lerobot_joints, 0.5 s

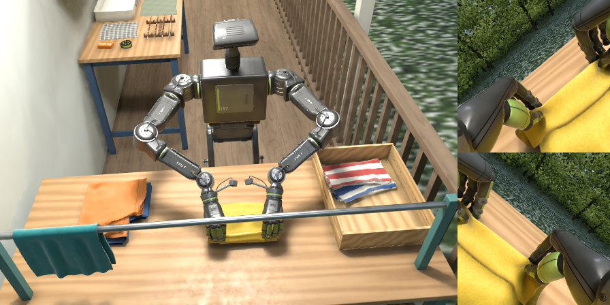R joints 84 30 -106 87 27 -43 83, 636 -85 857, 28 10 -95, 94 17 30, 2, tips 16 32 125, 17 49 125, 4 49 125, -12 47 122, -28 49 109. L joints 88 28 -111 87 28 -42 88, 633 76 858, 27 -11 -96, -94 17 -29, 3, tips 17 -33 125, 23 -52 126, 5 -50 127, -13 -47 122, -27 -49 110. Torso joints 390. Base. Camera 1586 -81 2119, -75 2 -66, 6 100 -3
{"right_j1.pos": 83.8, "right_j2.pos": 30.4, "right_j3.pos": -105.9, "right_j4.pos": 87.2, "right_j5.pos": 27.1, "right_j6.pos": -42.8, "right_j7.pos": 83.4, "right_grip.pos": 2, "right_thumb_x.pos": 15.8, "right_thumb_y.pos": 31.9, "right_thumb_z.pos": 124.5, "right_index_x.pos": 17.2, "right_index_y.pos": 48.6, "right_index_z.pos": 124.8, "right_middle_x.pos": 4.2, "right_middle_y.pos": 48.7, "right_middle_z.pos": 125.3, "right_ring_x.pos": -12.1, "right_ring_y.pos": 46.9, "right_ring_z.pos": 121.5, "right_little_x.pos": -28.0, "right_little_y.pos": 48.8, "right_little_z.pos": 109.2, "left_j1.pos": 87.5, "left_j2.pos": 28.2, "left_j3.pos": -111.3, "left_j4.pos": 87.1, "left_j5.pos": 28.2, "left_j6.pos": -42.0, "left_j7.pos": 88.2, "left_grip.pos": 3, "left_thumb_x.pos": 17.0, "left_thumb_y.pos": -33.0, "left_thumb_z.pos": 124.8, "left_index_x.pos": 22.8, "left_index_y.pos": -51.8, "left_index_z.pos": 126.2, "left_middle_x.pos": 5.4, "left_middle_y.pos": -50.4, "left_middle_z.pos": 127.3, "left_ring_x.pos": -12.7, "left_ring_y.pos": -47.1, "left_ring_z.pos": 121.7, "left_little_x.pos": -27.2, "left_little_y.pos": -49.0, "left_little_z.pos": 109.7, "t1.pos": 389.8, "forward.pos": 0.0, "left.pos": 0.0, "turn_left.pos": 0.0}

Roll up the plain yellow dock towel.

{"right_j1.pos": 76.3, "right_j2.pos": 34.8, "right_j3.pos": -101.8, "right_j4.pos": 98.0, "right_j5.pos": 2.0, "right_j6.pos": -52.2, "right_j7.pos": 94.8, "right_grip.pos": 0, "right_thumb_x.pos": 17.9, "right_thumb_y.pos": 55.2, "right_thumb_z.pos": 116.1, "right_index_x.pos": 20.0, "right_index_y.pos": 35.9, "right_index_z.pos": 120.0, "right_middle_x.pos": 4.7, "right_middle_y.pos": 42.6, "right_middle_z.pos": 121.9, "right_ring_x.pos": -12.1, "right_ring_y.pos": 46.8, "right_ring_z.pos": 121.5, "right_little_x.pos": -27.8, "right_little_y.pos": 49.5, "right_little_z.pos": 109.2, "left_j1.pos": 81.2, "left_j2.pos": 32.7, "left_j3.pos": -108.3, "left_j4.pos": 97.9, "left_j5.pos": 3.2, "left_j6.pos": -52.7, "left_j7.pos": 100.3, "left_grip.pos": 0, "left_thumb_x.pos": 17.7, "left_thumb_y.pos": -56.7, "left_thumb_z.pos": 116.1, "left_index_x.pos": 19.6, "left_index_y.pos": -36.5, "left_index_z.pos": 119.9, "left_middle_x.pos": 5.1, "left_middle_y.pos": -40.3, "left_middle_z.pos": 121.7, "left_ring_x.pos": -12.5, "left_ring_y.pos": -47.4, "left_ring_z.pos": 121.2, "left_little_x.pos": -27.1, "left_little_y.pos": -49.0, "left_little_z.pos": 109.7, "t1.pos": 392.0, "forward.pos": 0.0, "left.pos": 0.0, "turn_left.pos": 0.0}
